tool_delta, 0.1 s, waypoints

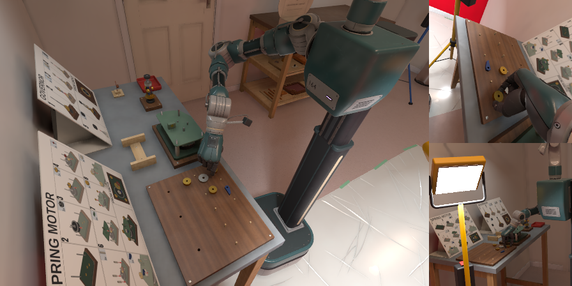R 41 655 542, 0 100 1, -19 1 -98, 12, tips 15 27 124, 15 64 125, 7 44 63, -10 41 57, -21 41 52. Base. Camera 671, 5 70 72, 100 -7 0

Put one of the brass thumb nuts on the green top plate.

R488491469500500500488t501513497i501488497m500500500r500501499l500500500 B500500500
